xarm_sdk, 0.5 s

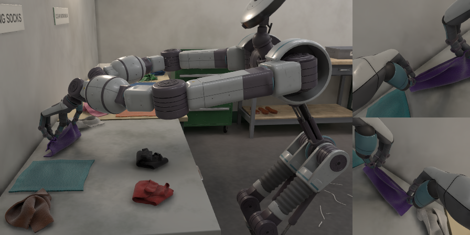R 981 -241 890, 13 1 -99, 99 4 13, 1, tips 22 47 153, 30 68 155, 6 68 154. L 1023 -65 888, 14 -2 -99, -98 15 -14, 0, tips 23 -49 152, 30 -71 154, 6 -69 154. Base. Camera 666 1332 1394, -12 -95 -30, -99 12 1
right.set_servo_cartesian([981.3, -240.7, 890.5, 172.4, -0.2, 92.1])
right.set_gripper_position(10)
right.move_thumb(22.3, 46.5, 153.0)
right.move_index(30.4, 68.4, 154.9)
right.move_middle(6.1, 68.4, 153.8)
left.set_servo_cartesian([1022.9, -64.9, 887.7, -172.1, 0.1, -98.9])
left.set_gripper_position(2)
left.move_thumb(23.1, -49.0, 152.3)
left.move_index(30.5, -70.6, 154.3)
left.move_middle(5.9, -68.7, 153.9)
base.move(0.0, 0.0, 0.0)

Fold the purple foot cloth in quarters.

right.set_servo_cartesian([961.2, -239.1, 863.5, 172.4, -0.2, 92.1])
right.set_gripper_position(0)
right.move_thumb(23.3, 61.6, 147.8)
right.move_index(29.7, 56.5, 150.7)
right.move_middle(6.6, 65.3, 152.2)
left.set_servo_cartesian([1007.3, -62.4, 861.9, -172.1, 0.2, -98.9])
left.set_gripper_position(0)
left.move_thumb(23.4, -59.7, 148.9)
left.move_index(29.8, -61.3, 150.8)
left.move_middle(6.1, -65.5, 152.5)
base.move(-0.2, 0.0, 0.0)
